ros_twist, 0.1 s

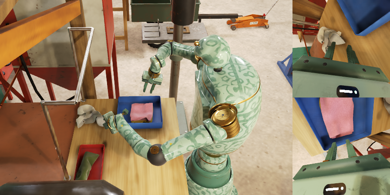R 385 -223 138, 25 0 -97, 97 0 25, 30. L 610 -34 65, 36 -64 -68, -44 52 -73, 36. Base. Camera 403 1072 1235, 0 -75 -66, -100 1 0

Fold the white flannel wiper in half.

right_twist: {linear: {x: 0.000, y: 0.000, z: 0.000}, angular: {x: 0.00, y: 0.00, z: 0.00}}
right_gripper: {position: 0.030}
left_twist: {linear: {x: 0.015, y: -0.008, z: -0.015}, angular: {x: -0.21, y: 0.50, z: 0.44}}
left_gripper: {position: 0.036}
cmd_vel: {linear: {x: 0.000, y: 0.000}, angular: {z: 0.00}}
